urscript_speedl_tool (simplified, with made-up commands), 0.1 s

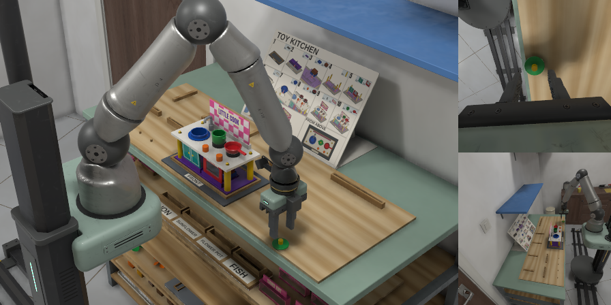R 125 1027 1231, 0 100 -1, 77 0 64, 44. Base. Camera 1094, 0 55 84, 100 0 0

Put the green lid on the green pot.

speedl(in_tool([0.008, -0.001, 0.091, 0.00, 0.00, 0.00]), a=5)
rq_move(176)
set_base([0.000, 0.000, 0.00])
